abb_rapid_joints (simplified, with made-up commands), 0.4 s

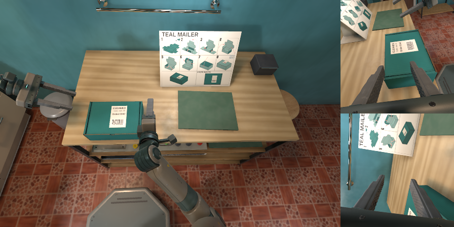R joints -1 23 -31 139 -22 -71 130, 549 -185 179, 93 0 -37, -37 0 -93, 60. L joints 41 47 -45 97 107 -67 118, 586 159 185, 0 -82 -57, -100 0 -1, 60. Torso joints 763. Base. Camera 187 -226 830, 45 -6 -89, -4 -100 4
T_ROB_R: MoveAbsJ [-0.6,23.3,-31.1,138.6,-22.4,-71.0,130.1], v10, fine, tool0;
T_ROB_R: g_MoveTo 59.8;
T_ROB_L: MoveAbsJ [41.4,47.3,-44.8,97.1,106.7,-67.2,118.0], v10, fine, tool0;
T_ROB_L: g_MoveTo 60.0;
Set_torso [762.7];
Set_base [0.0,0.0,0.0];

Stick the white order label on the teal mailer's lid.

T_ROB_R: MoveAbsJ [-0.4,24.3,-30.3,138.6,-21.4,-70.7,130.4], v30, fine, tool0;
T_ROB_L: MoveAbsJ [41.0,47.8,-44.2,96.5,108.2,-67.9,116.7], v20, fine, tool0;
Set_base [0.0,0.1,0.0];
